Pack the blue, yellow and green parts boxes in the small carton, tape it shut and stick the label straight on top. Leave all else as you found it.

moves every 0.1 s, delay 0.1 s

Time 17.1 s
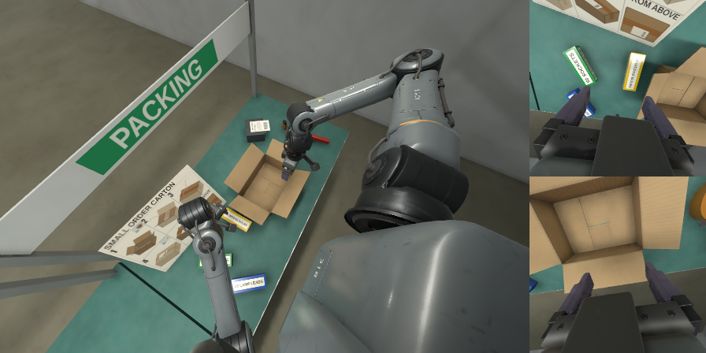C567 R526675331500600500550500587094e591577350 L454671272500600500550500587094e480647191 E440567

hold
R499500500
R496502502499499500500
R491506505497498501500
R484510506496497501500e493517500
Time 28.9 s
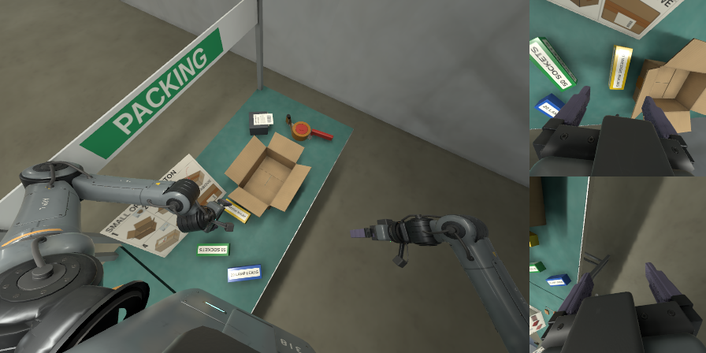C569 R595684260469595501595531497094e622602189 L456681279514597522552474582094e374601284 E522569

L502529502
L505541505501499500500
L507546508
L506540508
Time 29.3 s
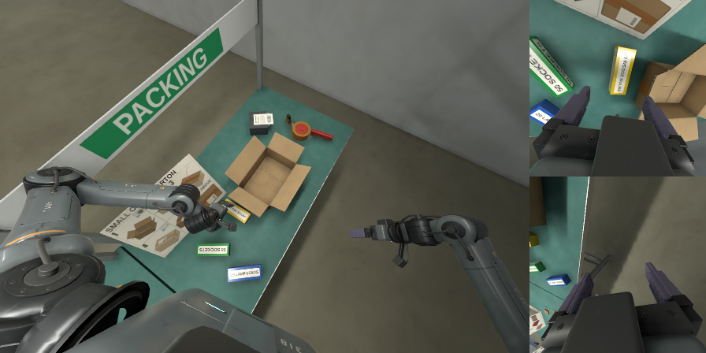C569 R595684260469595501595531497094e622602189 L456691279513597522551475582094e373605280 E522569

L504530507
L502516504
L501505502
hold
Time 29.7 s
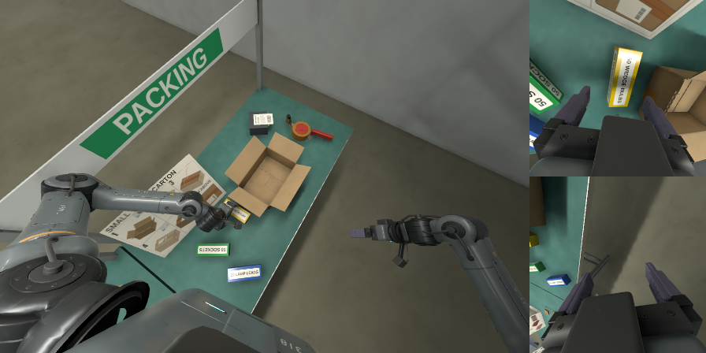C569 R595684260469595501595531497094e622602189 L459707283513597522551474582094e376609279 E522569

hold
L503513502
L505527506
L505532507e513511504
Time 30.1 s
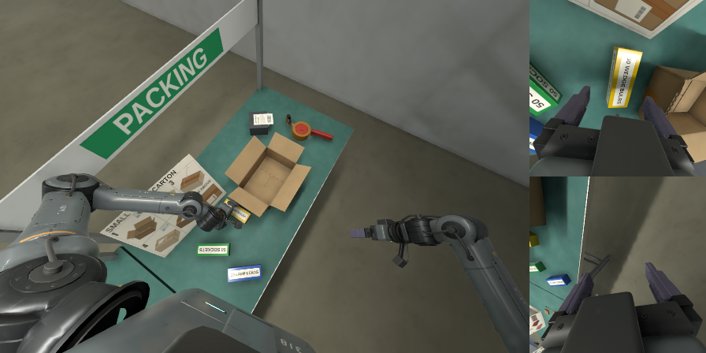C569 R595684260469595501595531497094e622602189 L459707283514596523551474582094e376610279 E522569

L505531507499500499500e517508509
L504527507e517505512
L503520505500500500460e514504510
L501511503500500500460e509501508
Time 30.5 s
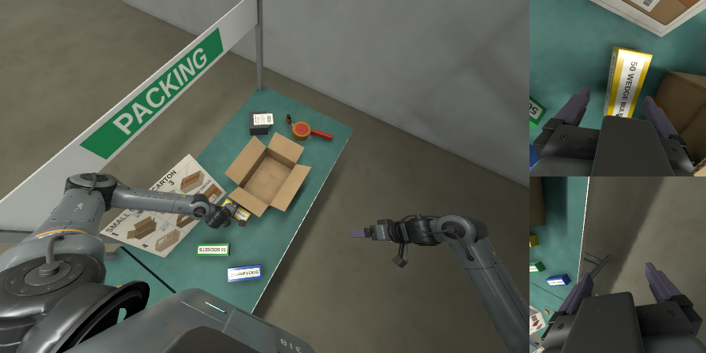C569 R595684260469595501595531497094e622602189 L461723286514597522551474582094e383615282 E522569

L500505501500500500460e505499505
Le502499502
L500500500500500500460
L499500498500500500460
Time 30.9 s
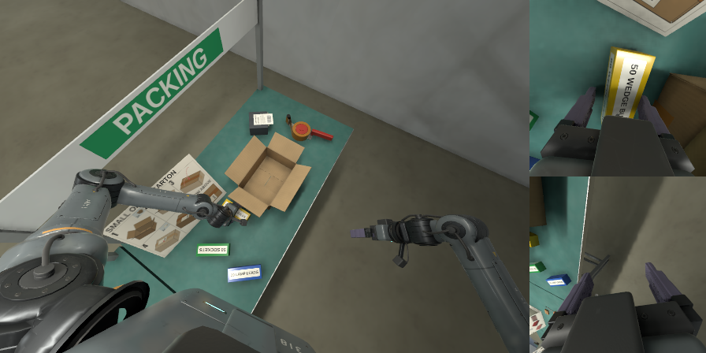C569 R595684260469595501595531497094e622602189 L462726287514597522551474582069e386615284 E522569

L499500499500500500490
L500500500500500500490
L500500500500500500490
hold
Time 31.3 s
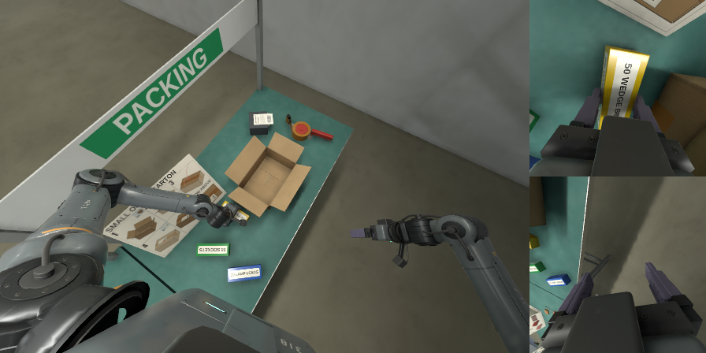C569 R595684260469595501595531497094e622602189 L461726287514597522551474582057e386615284 E522569

hold
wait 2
L499486497e498489508
L496470494e492481510
L494459492
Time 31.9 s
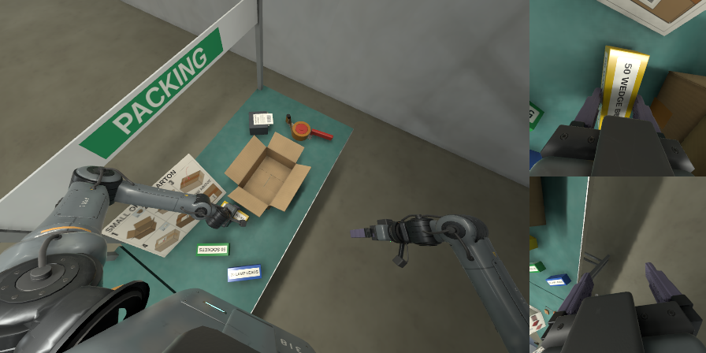C569 R595684259469595501595531497094e622602189 L461721286514596522551474582057e386613286 E522569

L493453489
L493451489
L493450490
L495450490
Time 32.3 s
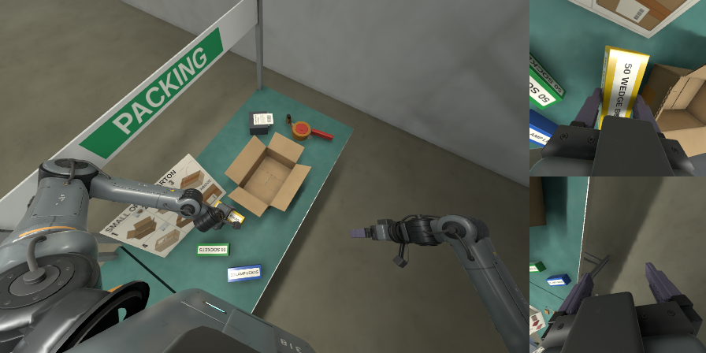C569 R595683260469595501595531497094e622601189 L458700281514597522551474582057e378603286 E522569

L498453495
L511468512
L524485530
L532495539
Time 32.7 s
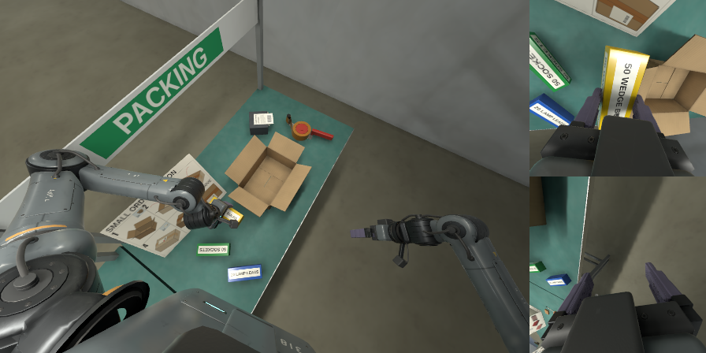C569 R595684259469595501595531497094e622601189 L460683283515596522551474582057e378598290 E522569

L534498540
L534499540e532500519
L534499540
L534499540
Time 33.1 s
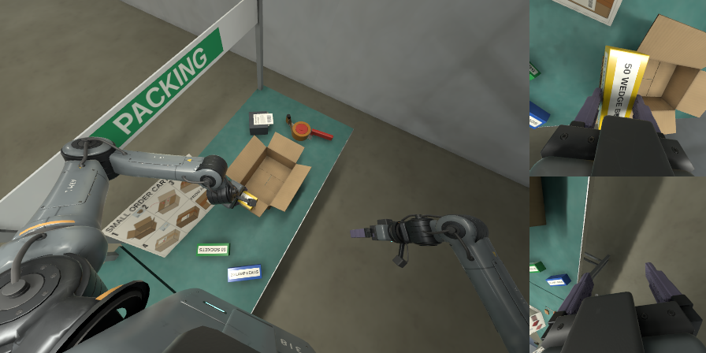C569 R595684259469595501595531497094e622602189 L473683299514597522551474582057e393599299 E522569

L533499539
L534498540
L534498540500501500500
L533498540
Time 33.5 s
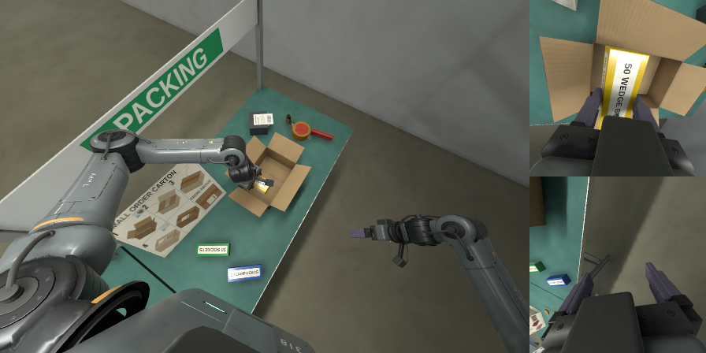C569 R595684260469595501595531497094e622602189 L488683317514597522551474582057e406600305 E522569

L533499539
L533499539
L533499539
L531506537
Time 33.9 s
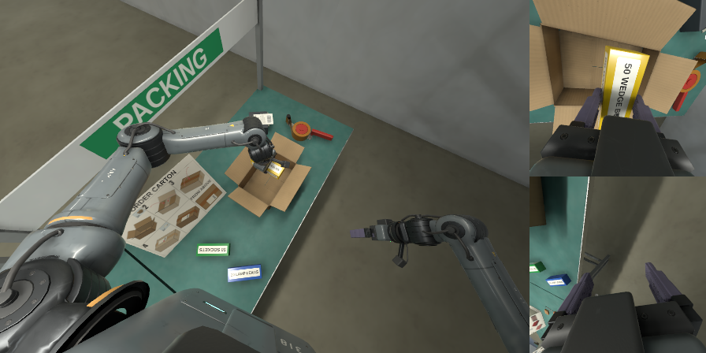C569 R595684260469595501595531497094e622602189 L505683336514597521552475582057e422599309 E522569

L527513532
L515521518
L505524506
L499517500
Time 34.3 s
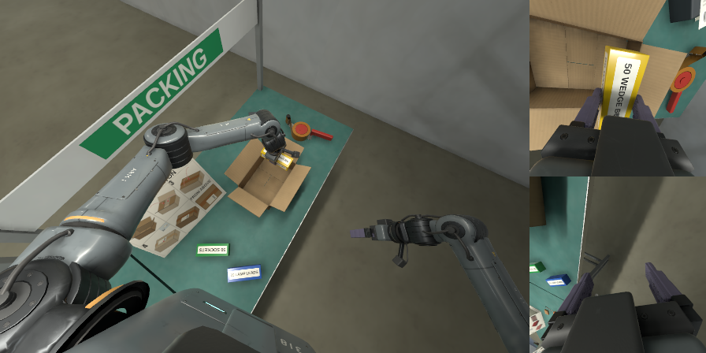C569 R595684260469595501595531497094e622602189 L514688347514597521552475582057e438599309 E522569

hold
hold
hold
L499516500501501500500
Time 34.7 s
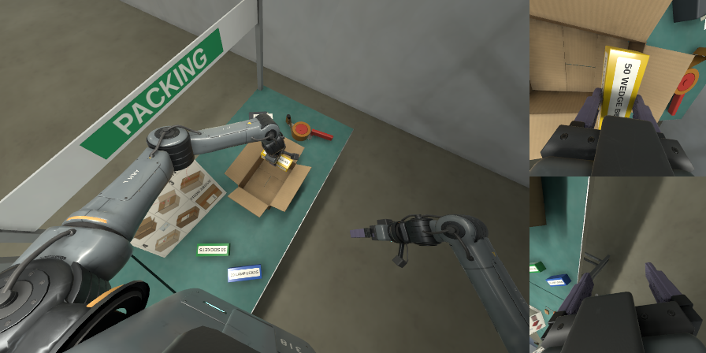C569 R595684260469595501595531497094e622602189 L514692348514597521552474582057e439601308 E522569

L498533500
L499546499
L499551499e522513490
L500547499e526509490
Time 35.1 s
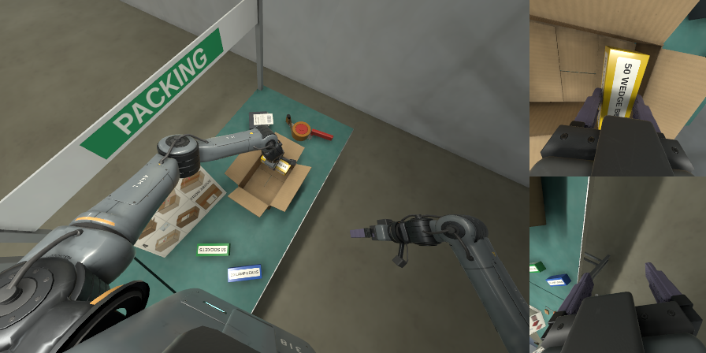C569 R595684259469595501595531497094e622602189 L513708347514597522552474581057e442606305 E522569

L500538501e526509489
L499526501e519509489
L500515501500500500516e511507492
L500508500e506504495
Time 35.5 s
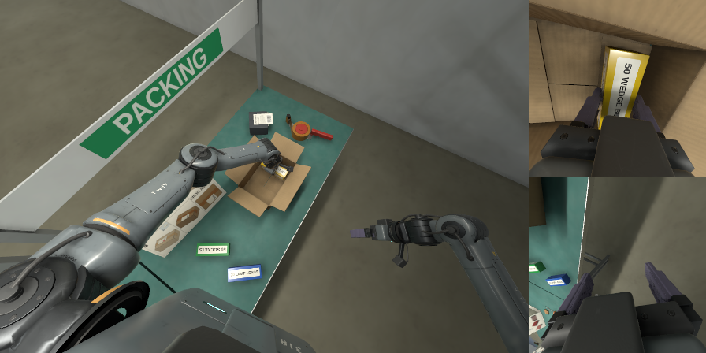C569 R595684259469595501595531497094e622602189 L513723348514597522552474581057e453610300 E522569

L500504500
L500501500
hold
hold
hold
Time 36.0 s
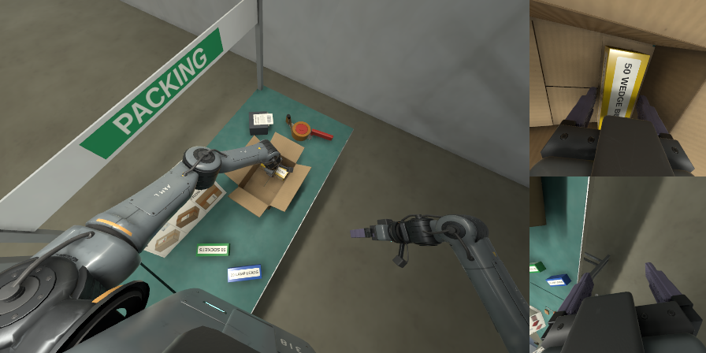C569 R595684260469595501595531497094e622602189 L513724348514597522552474581073e455611299 E522569

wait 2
L500485500e491487511
L500470500e482476519
L499459502
L499455500
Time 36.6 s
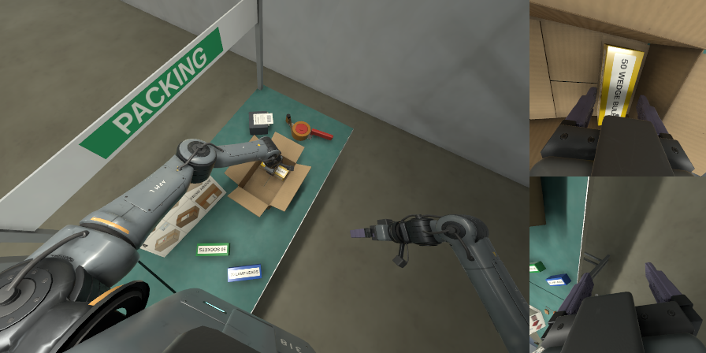C569 R595684260469595501595531497094e622602189 L513718347514596522552474581073e451606303 E522569

L500450500
L499448498500500500511
L492453488499498500500
L483462477498496501500
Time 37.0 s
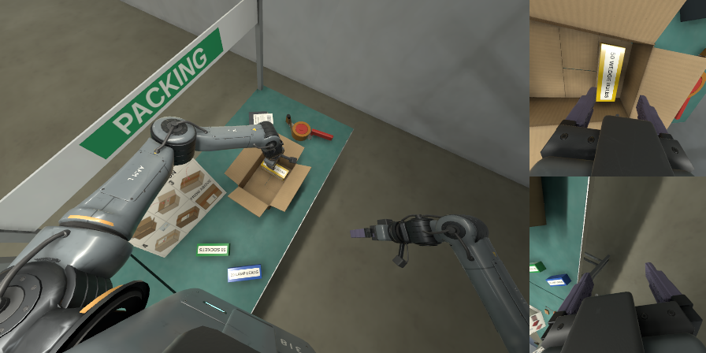C569 R595684260469595501595531497094e622602189 L513696347514596522552473581073e441593311 E522569

L475478466497495501500
L470493458496493501500
L467501455496492501500
L467502455496493501500
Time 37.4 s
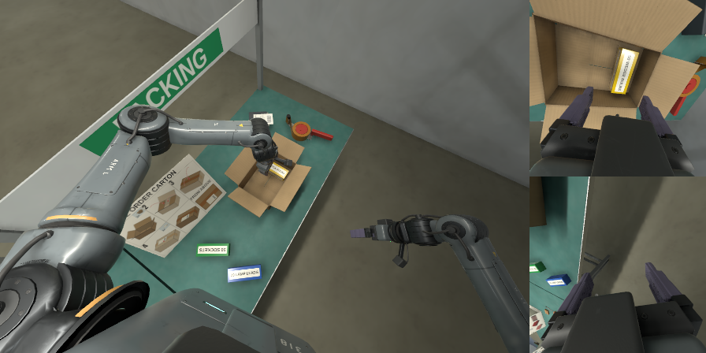C569 R595684260469595501595531497094e622602189 L503685333512597520546477586084e427588313 E522569

L467503455496493502500
L468503455497493502500
L468503455497493501500
L468502456496493501500
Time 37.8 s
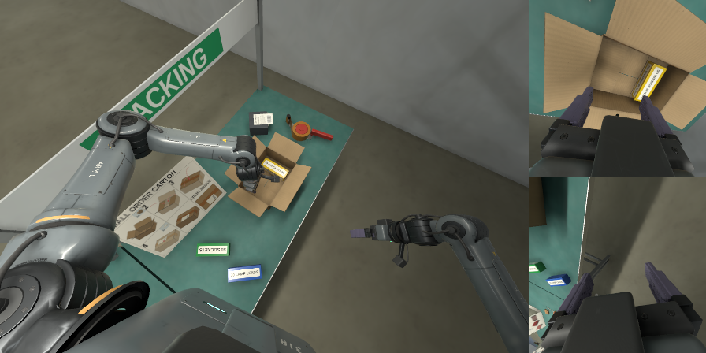C569 R595684260469595501595531497094e622602189 L489686313508598517536482591084e415591311 E522569

L468502456496493501500
L468503455496493501500
L467503455496493501500
L468503456497492501500
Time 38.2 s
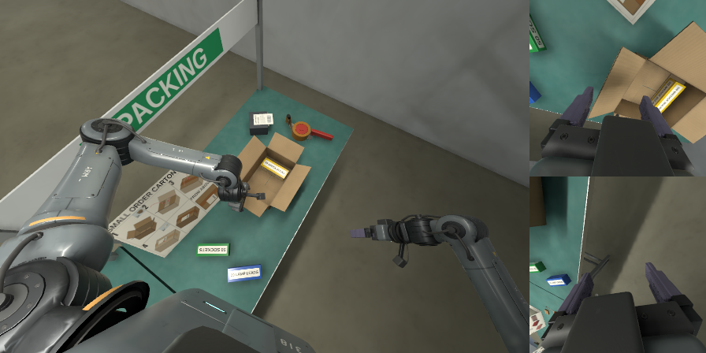C569 R595684260469595501595531497094e622602189 L474687293506599512526487596084e404593307 E522569

L469505456497492502500e485507492
L469508456496493502500e485507491
L469510457497494501500
L468513457497493501500
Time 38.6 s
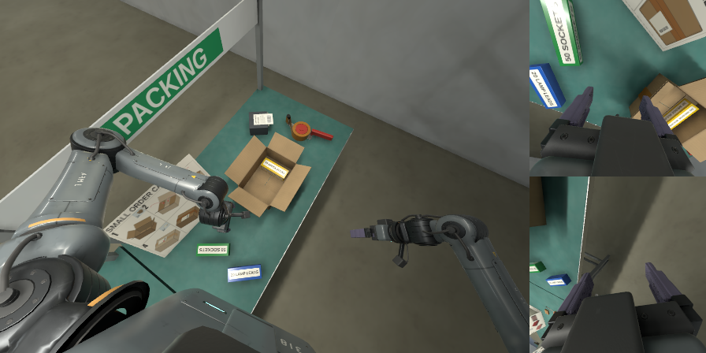C569 R595684260469595501595531497094e622602189 L462689276503600508516491598084e397596303 E522569

L469516457497493501500
L471517458497493501500
L471519459497494501500
L473522462497494500500
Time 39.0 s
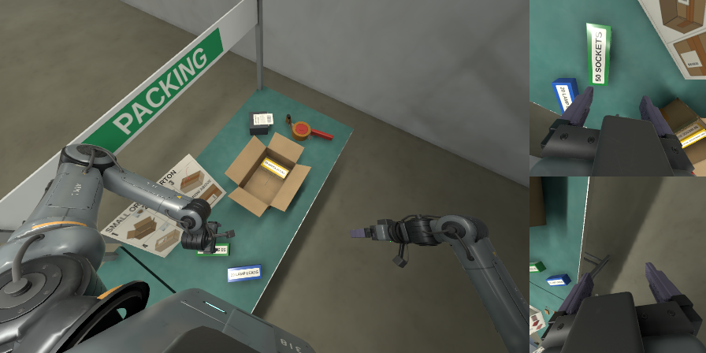C569 R595684260469595501595531497094e622602189 L447696255501600504504496600084e386602294 E522569

L482525477498496500500
L493526492e497505494
L501517499
L501505501
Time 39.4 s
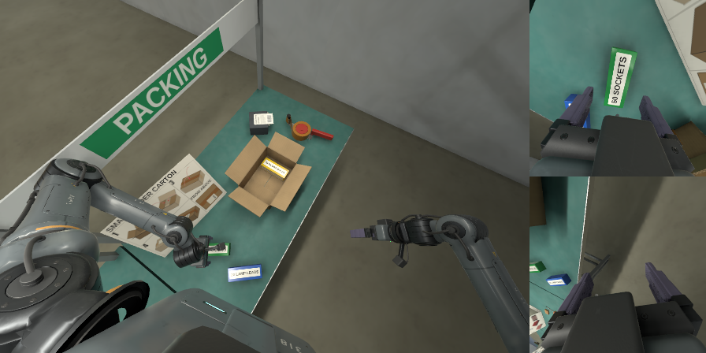C569 R595684259469595501595531497094e622602189 L439707244500600501498499600084e379604286 E522569

hold
hold
hold
hold
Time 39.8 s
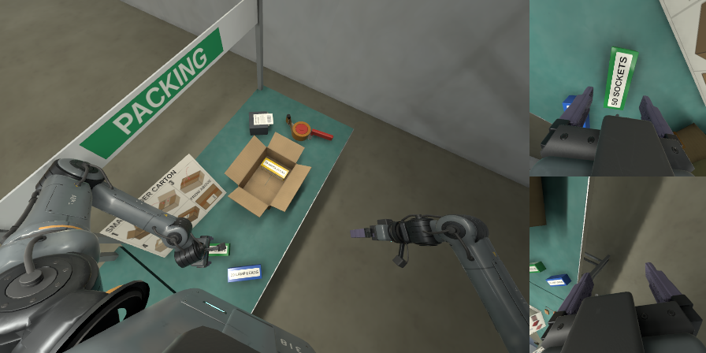C569 R595684260469595501595531497094e622602189 L439708244500600501499499600084e379604286 E522569

L500514500
L501529501
L502534500499500500500
L501532500
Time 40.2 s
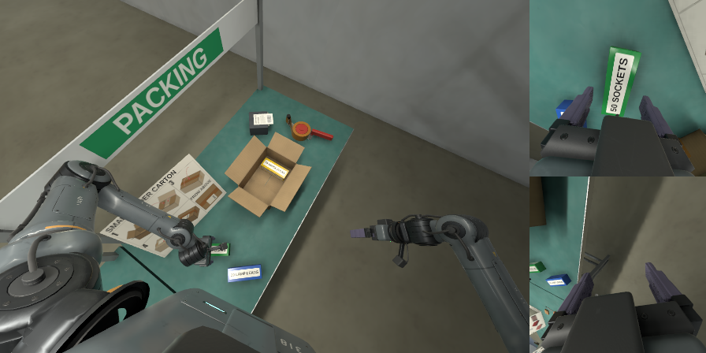C569 R595684259469595501595531497094e622602189 L439716244500600500499500600084e381607286 E522569

L500527500
L500521500500500500460
L500512501500500500460
L500505500500500500460
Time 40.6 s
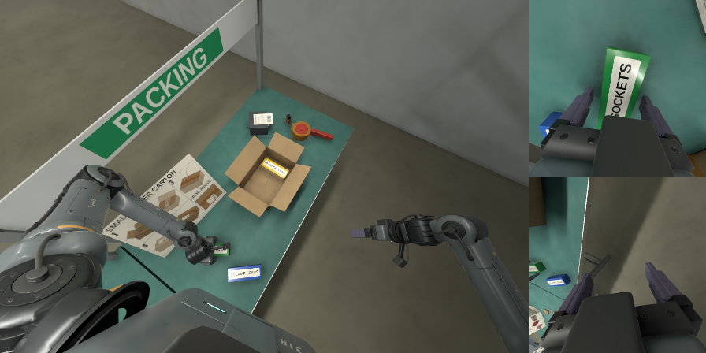C569 R595684259469595501595531497094e622602189 L439727244500600500498500600084e386613286 E522569

hold
L500500500500500500460
L501500500500500500460
L500500500500500500460
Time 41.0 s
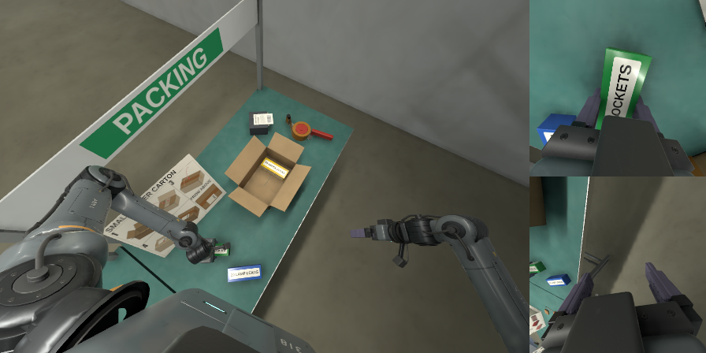C569 R595684260469595501595531497094e622602189 L439728244500600500498500600053e386614286 E522569

L500500500500500500490
L500500500500500500490
L500500500500500500490
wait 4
L501485500
L501469500
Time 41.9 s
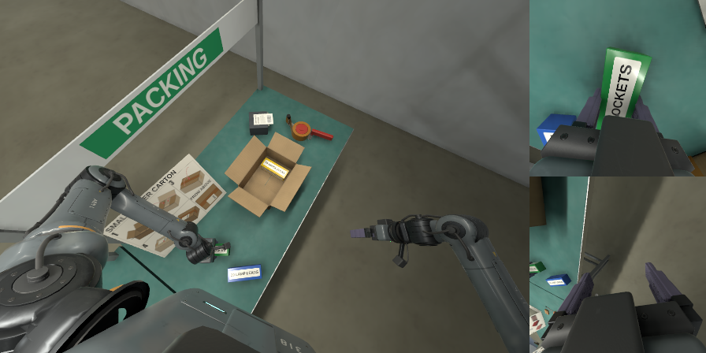C569 R595684260469595501595531497094e622602189 L439728244500600500498500600053e386614286 E522569

L503458506500501500500
L508455512500502500500
L516457521500504500500e506485515
L521462527500505500500e518488522
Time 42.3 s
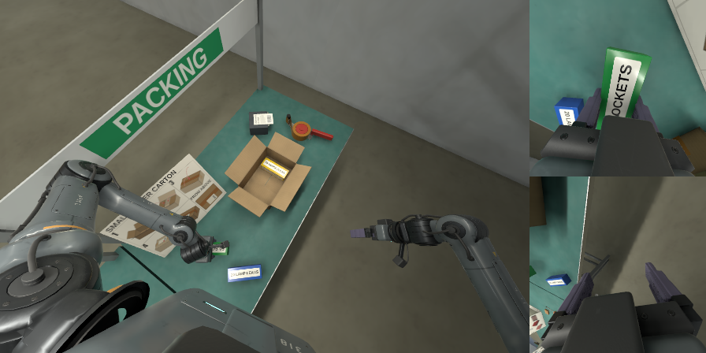C569 R595684260469595501595531497094e622602189 L441711247500600500500500600053e381606287 E522569

L522464532500506501500
L522465532500506501500
L523467533500506501500
L525470534500507501500
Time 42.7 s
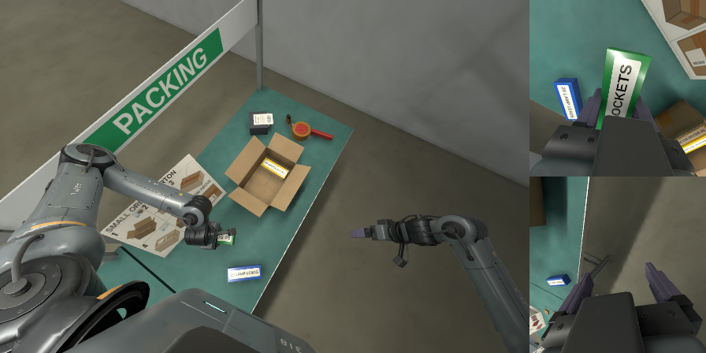C569 R595684260469595501595531497094e622602189 L450694259501600500508500600053e389600297 E522569

L528477537500507501500e528476525
L530484540500508500500e527474522
L531491542500508500500e527475519
L531496542500508500500e526480515
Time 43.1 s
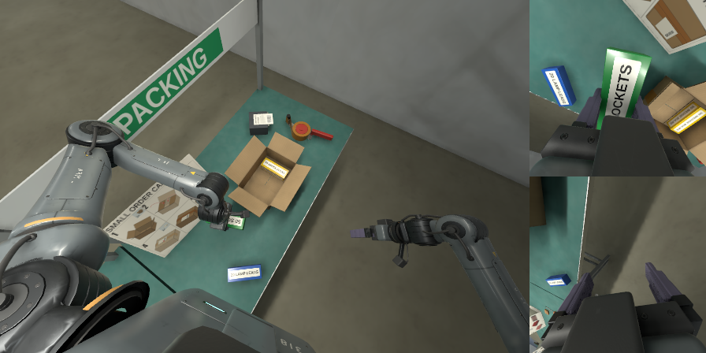C569 R595684259469595501595531497094e622602189 L461685273500600500518500598053e400591306 E522569

L532498543500508500500e524487511
L531499542500508500500
L531499542501508499500
L531498542501508499500
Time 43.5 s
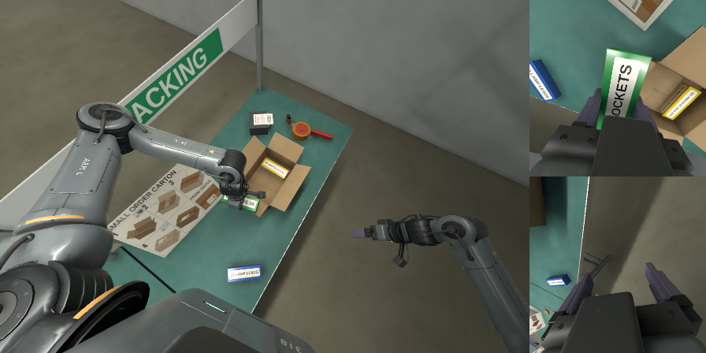C569 R595684260469595501595531497094e622602189 L476683294499600499531501595053e412584312 E522569

L531498542500508500500
L531499542500508500500
L531499542501508500500
L531499542501508500500
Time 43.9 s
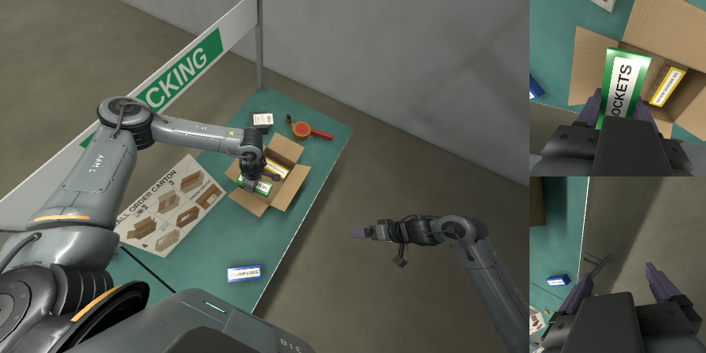C569 R595684260469595501595531497094e622602189 L490683313500600499543501590053e424583314 E522569

L529505539500507500500
L525513534500506499500
L514521520501504499500
L504524506
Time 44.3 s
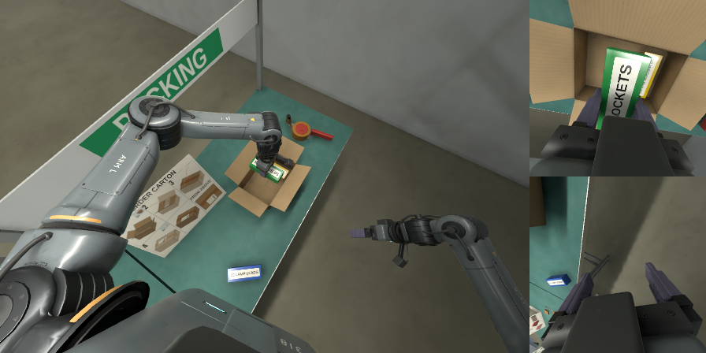C569 R595684260469595501595531497094e622602189 L502686330500600499553501585053e439583314 E522569

L499517500
hold
hold
hold
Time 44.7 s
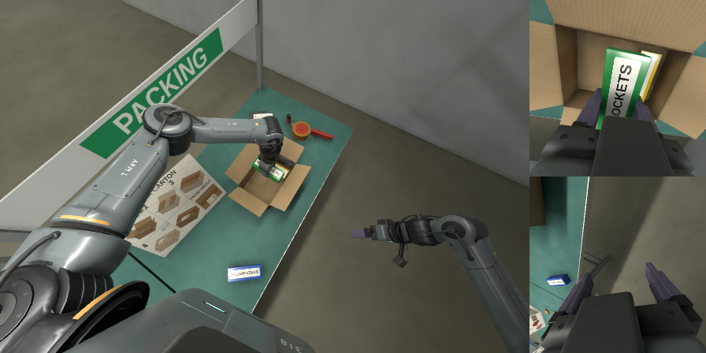C569 R595684259469595501595531497094e622602189 L503693332500600500554500584053e442587312 E522569

L500512500
L500525500
L500536499
L500542500
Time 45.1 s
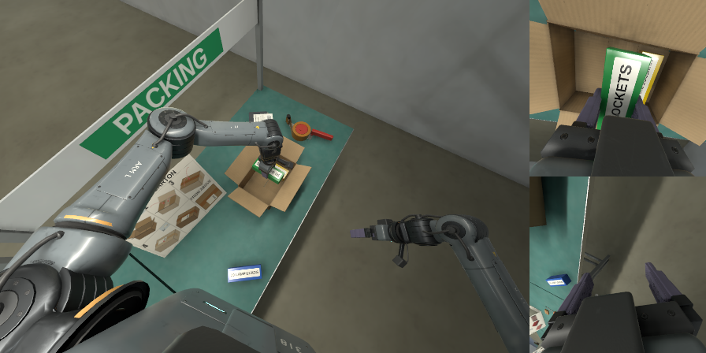C569 R595684260469595501595531497094e622602189 L503698332500600500554500584053e444590311 E522569

L500545500
L500544500
L500536500
L500526500
